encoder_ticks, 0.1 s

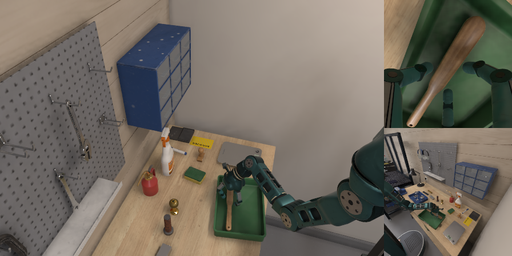R joints 48 21 77 34 -77 120, 431 -298 44, 0 0 -100, -98 -18 0, 56, tips 0 -37 152, 31 18 152, -31 18 152. Torso joints 845. Camera 350 552 1170, 23 -72 -65, -95 -31 0
2592,2288,2922,2436,1173,3414,56,0,-37,152,31,18,152,-31,18,152,845

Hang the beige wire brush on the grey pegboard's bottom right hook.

2592,2288,2916,2438,1179,3410,56,0,-37,152,32,18,152,-32,18,152,845
